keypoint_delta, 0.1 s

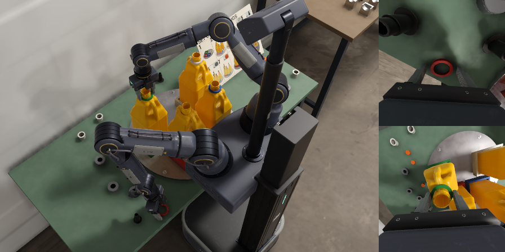R -185 1276 1080, 0 100 0, 83 0 56, 54. L -125 1620 715, 24 97 -4, 18 0 98, 76. Base. Camera 1620, 0 81 58, 100 0 0

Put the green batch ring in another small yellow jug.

R500500500486500490514500509 L500501500493500461508500539 B500500500
